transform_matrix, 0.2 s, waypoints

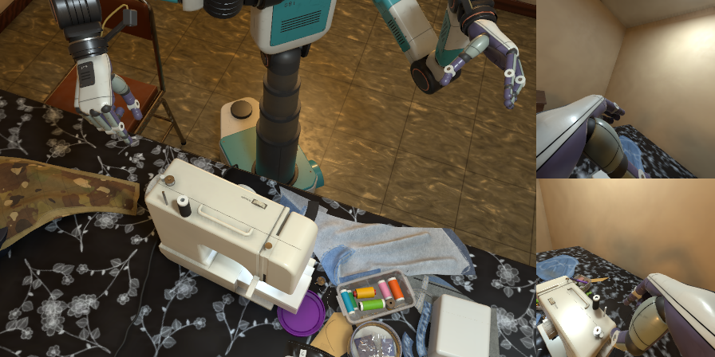R 358 -501 453, 27 33 -91, 85 -53 6, 24, tips 15 19 122, 15 79 123, 7 36 87, -9 32 78, -18 32 71. L 575 81 524, 51 -76 -41, -86 -42 -29, 93, tips 15 10 122, 21 -103 119, 4 -105 123, -13 -106 119, -28 -101 98. Camera 946 -518 1158, -47 24 -85, 41 91 3
right matrix: 0.463 0.845 0.267 0.358 0.781 -0.531 0.329 -0.501 0.420 0.057 -0.906 0.453; gripper: 0.024; thumb: 0.015 0.019 0.122; index: 0.015 0.079 0.123; middle: 0.007 0.036 0.087; ring: -0.009 0.032 0.078; little: -0.018 0.032 0.071
left matrix: -0.051 -0.860 0.507 0.575 -0.498 -0.418 -0.760 0.081 0.866 -0.291 -0.407 0.524; gripper: 0.093; thumb: 0.015 0.010 0.122; index: 0.021 -0.103 0.119; middle: 0.004 -0.105 0.123; ring: -0.013 -0.106 0.119; little: -0.028 -0.101 0.098

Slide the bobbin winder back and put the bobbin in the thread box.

right matrix: 0.287 0.945 0.156 0.362 0.898 -0.323 0.299 -0.499 0.333 0.055 -0.941 0.444; gripper: 0.017; thumb: 0.015 0.024 0.121; index: 0.015 0.071 0.123; ring: -0.009 0.031 0.077; little: -0.017 0.032 0.070
left matrix: -0.051 -0.860 0.507 0.575 -0.498 -0.418 -0.760 0.081 0.866 -0.292 -0.407 0.524
